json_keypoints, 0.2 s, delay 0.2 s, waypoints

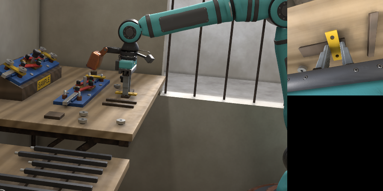R 743 174 23, 0 0 -100, -12 99 0, 25. Camera 250 1839 447, 24 -94 -24, -96 -26 7
{"arm": {"points": [742.6, 174.0, 142.8, 745.4, 151.7, 22.8, 740.2, 196.6, 22.9]}}

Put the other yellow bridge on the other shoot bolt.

{"arm": {"points": [749.8, 186.5, 182.9, 751.1, 176.4, 62.9, 749.0, 196.5, 62.9]}}
